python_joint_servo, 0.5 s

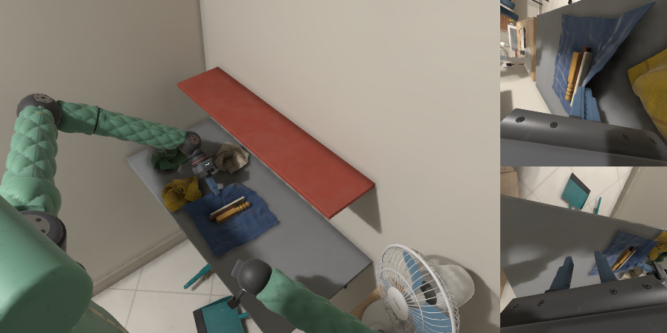R joints 80 26 -106 128 -133 60 -98, 527 123 115, 23 42 -88, -54 81 25, 40. L joints 71 79 -102 96 142 -55 -12, 635 506 53, 4 -76 -64, -4 64 -77, 2. Torso joints 752. Base. Camera 208 -330 1164, 39 57 -72, 82 -57 0
right.servo_j([1.394, 0.460, -1.852, 2.234, -2.323, 1.048, -1.703])
right.gripper.move(0.040)
left.servo_j([1.243, 1.376, -1.784, 1.668, 2.482, -0.956, -0.210])
left.gripper.move(0.002)
torso.move(0.752)
base.move(0.000, 0.000, 0.000)

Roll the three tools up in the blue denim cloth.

left.servo_j([1.321, 1.390, -1.805, 1.765, 2.211, -0.917, 0.037])
left.gripper.move(0.000)
